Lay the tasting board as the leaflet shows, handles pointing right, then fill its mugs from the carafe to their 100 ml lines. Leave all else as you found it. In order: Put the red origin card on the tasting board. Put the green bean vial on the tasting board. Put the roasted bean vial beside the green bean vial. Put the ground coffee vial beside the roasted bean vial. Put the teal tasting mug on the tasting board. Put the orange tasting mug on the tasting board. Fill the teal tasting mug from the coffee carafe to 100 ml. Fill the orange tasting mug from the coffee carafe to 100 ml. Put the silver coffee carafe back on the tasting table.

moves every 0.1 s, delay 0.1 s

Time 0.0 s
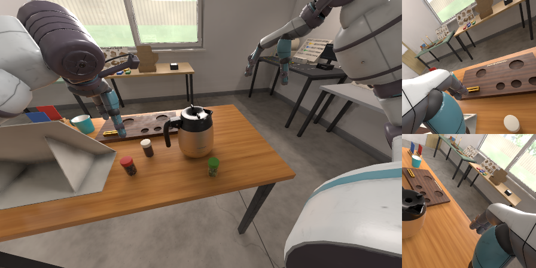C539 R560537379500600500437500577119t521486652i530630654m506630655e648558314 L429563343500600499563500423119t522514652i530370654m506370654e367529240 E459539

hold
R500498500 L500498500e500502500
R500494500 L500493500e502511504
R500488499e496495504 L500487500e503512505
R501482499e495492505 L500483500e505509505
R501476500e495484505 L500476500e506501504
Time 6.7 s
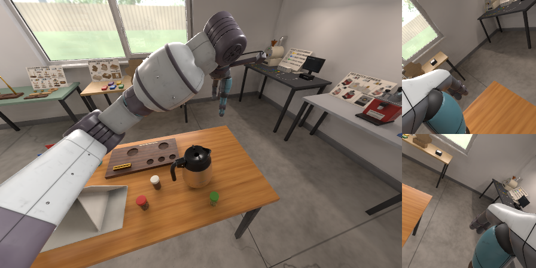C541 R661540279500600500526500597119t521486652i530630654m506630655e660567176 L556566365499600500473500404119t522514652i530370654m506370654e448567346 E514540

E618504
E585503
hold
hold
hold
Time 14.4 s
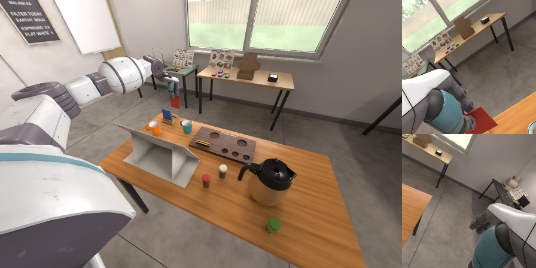C542 R667540203500600500565500576119t521486652i530630654m506630655e621566111 L463602458500600501456501410000t521451653i531434655m505432654e376553347 E539541

L545497442
L546500441498499500500
L546502442
L546506442
L544516444499500500500e505505504
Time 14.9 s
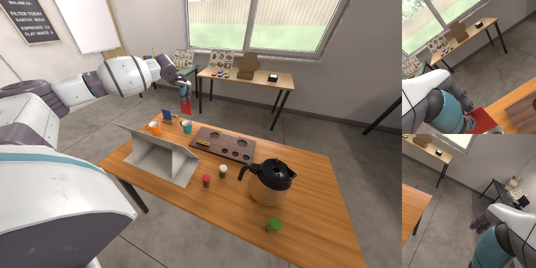C542 R667539203500600500565500576119t521486652i530630654m506630655e621566111 L483601431500600501457501409000t521451653i531434655m505432654e374552346 E539541

L541528447e508507506
L538540452
L535548457
L528548466
L518541476
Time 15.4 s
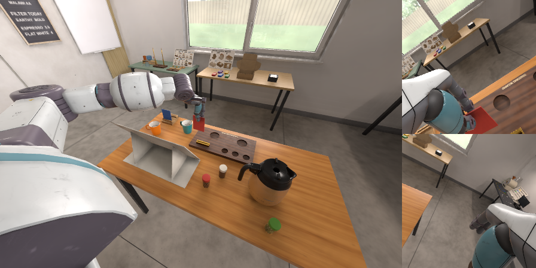C542 R667539203500600500565500576119t521486652i530630654m506630655e621566111 L503621404500600500458500409000t521451653i531434655m505432654e379559349 E539541

L509527487
L503513494
L501503499
hold
Li498519491m501510495
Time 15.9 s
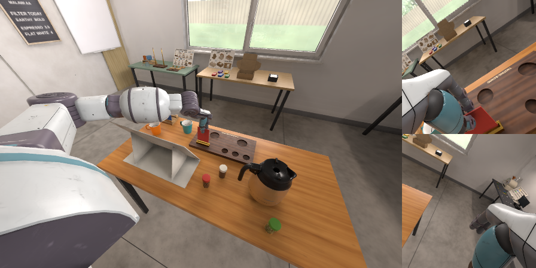C542 R667539203500600500565500576119t521486652i530630654m506630655e621566111 L505628401500600500458500409000t521451653i531434655m505432654e381562350 E539541

L500501500
L499506500501497499500
L499511499502494498500
L499514499
L500513500
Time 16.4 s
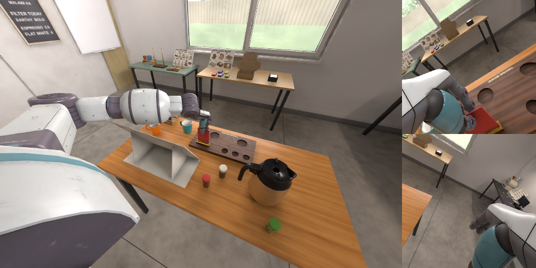C542 R667539203500600500565500576119t521486652i530630654m506630655e621566111 L505631401501600502462502407000t522451653i534435654m505432654e381564349 E539541

L500512501
L501512499
L501512498
Li495516492m501509495
hold
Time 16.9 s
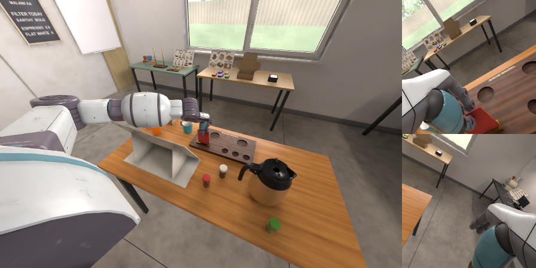C542 R667539204500600500565500576119t521486652i530630654m506630655e622566111 L505633402502600502463503407000t521451653i533435654m505432654e381564350 E539541

hold
hold
L501499499
L501493499
L501488500
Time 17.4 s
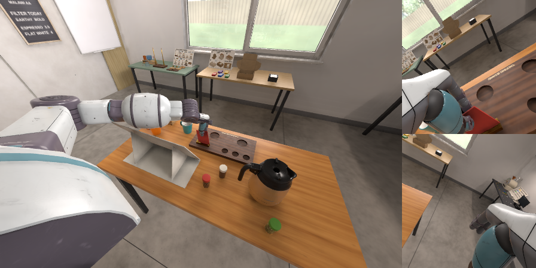C542 R667539203500600500565500576119t521486652i530630654m506630655e621566111 L504634401502600502462502407000t518450652i527434654m505432654e381564349 E539541

L500486501
L499491500t507473489i502519492m501509496
hold
hold
Li495517492
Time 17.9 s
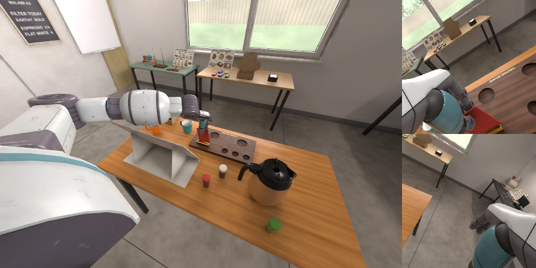C542 R667539203500600500565500576119t521486652i530630654m506630655e621566111 L504630401501600502462502407000t521451653i535436654m506431655e381563349 E539541

hold
L500501500502499502500
L500504500505499506500
L501506499506499508500
L502507498506499508500
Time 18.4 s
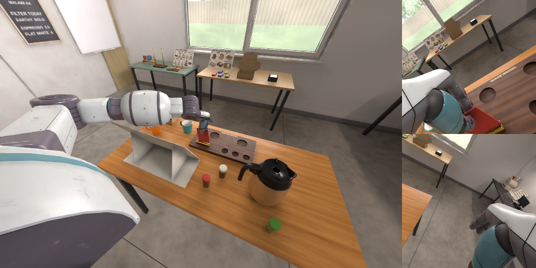C542 R667539203500600500565500576119t521486652i530630654m506630655e621566111 L504631401497600506463504407000t520451653i530435654m505431654e383566350 E539541

L501508499505499506500e510506505
L501511499503500504500
L500512500
L499512500
L499509500
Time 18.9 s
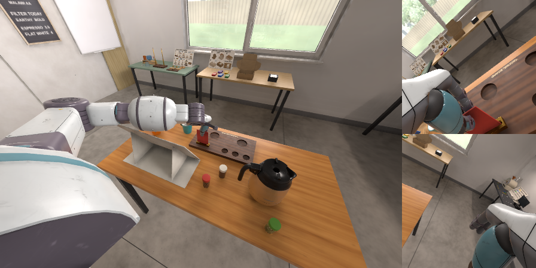C542 R667539203500600500565500576119t521486652i530630654m506630655e621566111 L504636401489599512463507407000t520451653i530435654m505431654e386568352 E539541

hold
hold
hold
hold
Lt503486495i499509496m501505498
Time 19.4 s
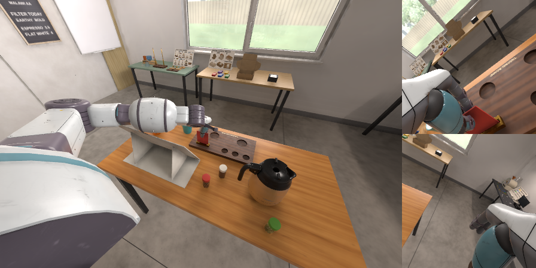C542 R667539203500600500565500576119t521486652i530630654m506630655e621566111 L504636401490599512463507407000t520451653i530434654m505431654e386569352 E539541

Lt499500500i500501500m500501500
Lt500501500i500499500m500499500
hold
Lt500500499i500499500m500499500
Lm500498500
Lt500504500i500495500m500495500
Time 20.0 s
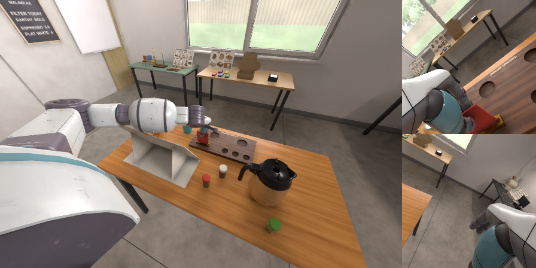C542 R667539203500600500565500576119t521486652i530630654m506630655e621566111 L504637401489599512463507407002t520453653i530432655m506430654e386569351 E539541

Lt501509501i500489500m500492500
Lt502511501i500488500m500491500
Li500492500m500495500
Lt501503500
hold
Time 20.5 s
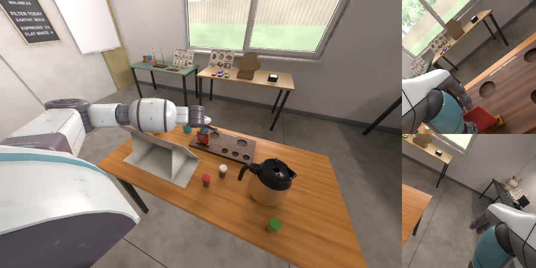C542 R667539203500600500565500576119t521486652i530630654m506630655e621566111 L504637401489599512463507407023t521464653i530420654m505420654e386569351 E539541

L500494500
L500482500
L500472500
L500470500
L500477500
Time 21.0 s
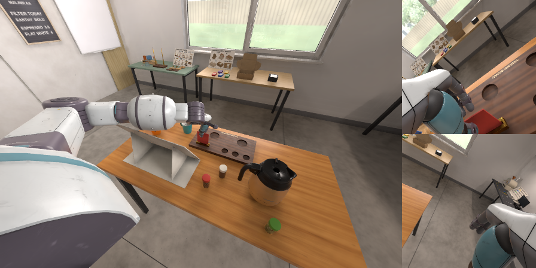C542 R667539203500600500565500576119t521486652i530630654m506630655e621566111 L504630401490599512463507407024t521464653i530419654m505420654e385566351 E539541

hold
hold
hold
hold
L502483497499500499500t500502500i500499500m500498500
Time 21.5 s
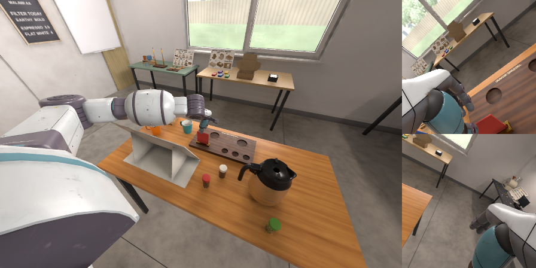C542 R667539203500600500565500576119t521486652i530630654m506630655e621566111 L504625401489599512463507407024t521464653i530419654m505420654e385565352 E539541

L503465494498500498500t500505500i500495500m500495500
L505444491496501496500t500508500i500492500m500492500e498481502
L506435488495501496500t500510500i500490500m500490500e499480503
L507427488495501496500t500510500i500491500m500491500e502480505
L508429485495501496500e505486506
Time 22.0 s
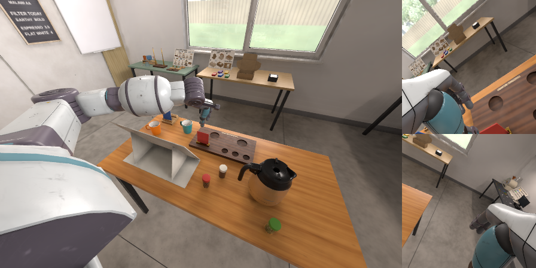C542 R667539203500600500565500576119t521486652i530630654m506630655e621566111 L507603397495600507463504407043t521473653i530410654m505410654e385558353 E539541

L513436476495502496500e512492509
L521446464495503497500t500501500e519495513
L529466450497505499500
L535484441498506500500
L538497436499506500500
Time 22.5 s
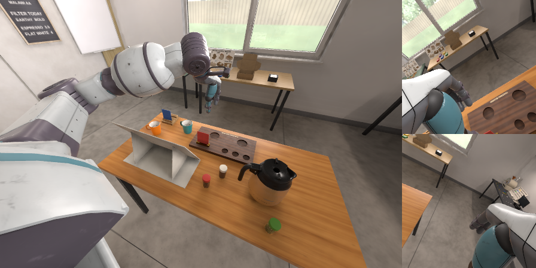C542 R667539204500600500565500576119t521486652i530630654m506630655e621566111 L516577379500600501458501409052t521478653i530406654m505406654e396557359 E539541

L539499435499506500500e549511521
L538501435499506501500e557510521
L538501435499507501500e563509520
L538501435499507500500e563497518
L539500435500507500500e562475517
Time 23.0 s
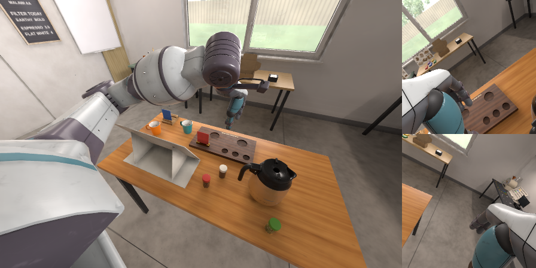C542 R667539203500600500565500576119t521486652i530630654m506630655e621566111 L534576346500600500448500415052t521478653i530406654m505406654e424560368 E539541

L538499435500506500500e563454514
L538499434499506500500e564443510
L537500434499506500500e567437504
L537501435499507500500e569436497
L535512438499506500500e572458492
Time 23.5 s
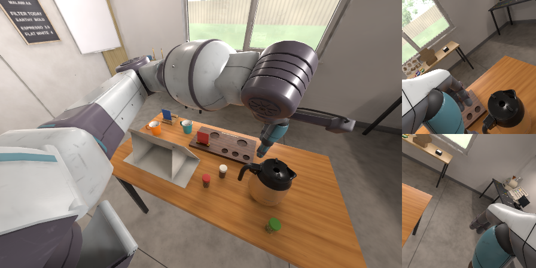C542 R667539203500600500565501576119t521486652i530630654m506630655e621566111 L552576313500600501439501420052t521478653i530406654m505406654e458533371 E539541

L533525444498505500500e569473488
L525545458498504500500e555499490
L516560473e540522493
L509570484e529543496
L507573488499501499500e522549497
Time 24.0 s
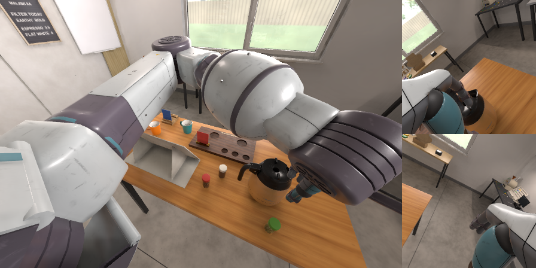C542 R667540203500600500565500576119t521486652i530630654m506630655e621566111 L564596291499600501434500425052t521478653i530406654m505406654e484534366 E539541

L506574490e518551495
L507571490e516547493
L505560491e512540493
L503544494e507530495
L501524497
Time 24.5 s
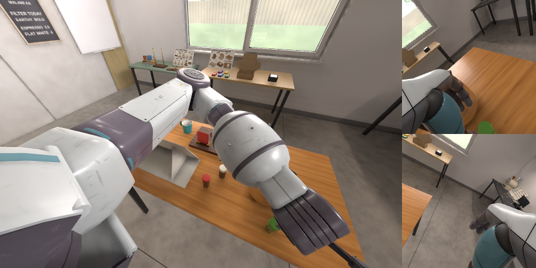C542 R667539203500600500565500576119t521486652i530630654m506630655e621566111 L567631285499600500434499425052t521478653i530406654m505406654e492554363 E539541

hold
L500501501
hold
hold
L498512500
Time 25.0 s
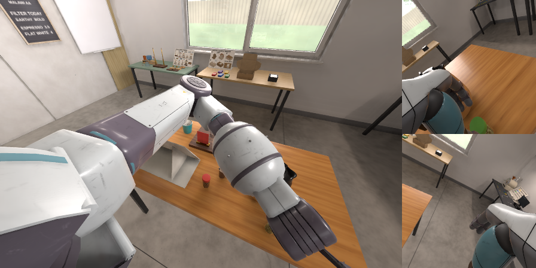C542 R667539203500600500565500576119t521486652i530630654m506630655e621566111 L567633285500600500434500425052t521478653i530406654m505406654e492556363 E539541

L497525499
L497532499e500519497
L499527499e501514497
L500516500
hold
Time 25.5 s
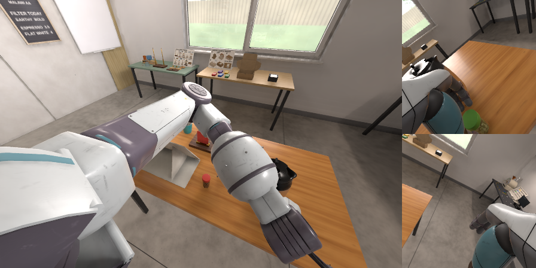C542 R667539203500600500565500576119t521486652i530630654m506630655e621566111 L566645285500600500434500425052t521478653i530406654m505406654e492564362 E539541

hold
L500500500
hold
Lt500496500i499503500m500503500
Lt500494500i499505500m500505500
Lm500505500
